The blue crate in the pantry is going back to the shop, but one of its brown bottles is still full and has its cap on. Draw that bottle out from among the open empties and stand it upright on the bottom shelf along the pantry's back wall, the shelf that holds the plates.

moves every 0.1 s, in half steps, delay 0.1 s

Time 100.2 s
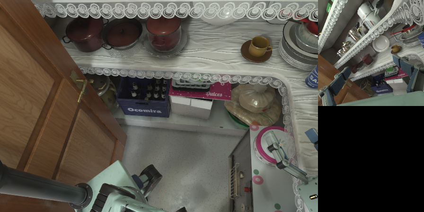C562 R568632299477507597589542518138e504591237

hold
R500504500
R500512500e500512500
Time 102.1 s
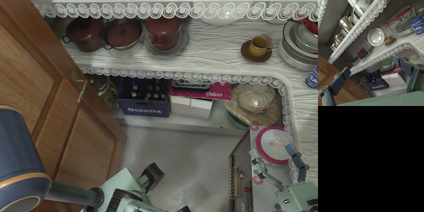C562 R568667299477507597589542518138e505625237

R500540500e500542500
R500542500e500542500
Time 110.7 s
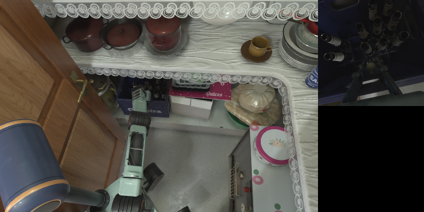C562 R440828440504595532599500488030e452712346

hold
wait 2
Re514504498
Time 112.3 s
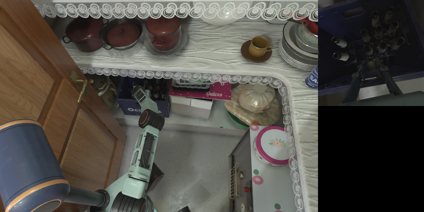C562 R440817440501590543600500496031e470702343

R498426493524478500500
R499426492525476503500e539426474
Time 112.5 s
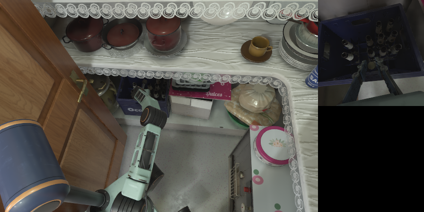C562 R439808440498586551600500504030e472691341

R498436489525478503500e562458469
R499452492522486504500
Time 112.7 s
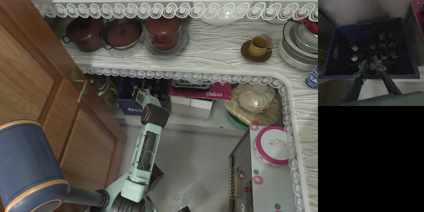C562 R440801439492581559599500513025e479686338

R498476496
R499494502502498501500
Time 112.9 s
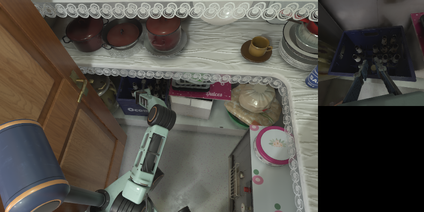C562 R439796438489576564599500517025e484686336

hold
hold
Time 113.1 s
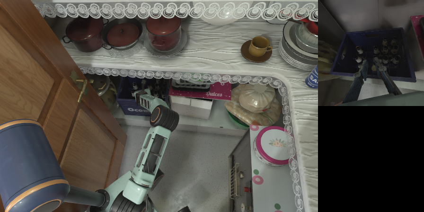C562 R439796438488576564598500518024e483686336

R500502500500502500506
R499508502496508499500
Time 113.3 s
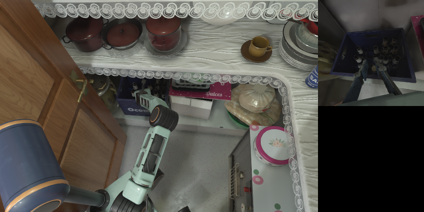C562 R439796438488576564598500517024e483686336

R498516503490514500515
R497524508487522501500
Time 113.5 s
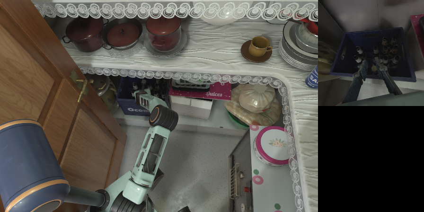C562 R439797438491578562599501514032e479686337

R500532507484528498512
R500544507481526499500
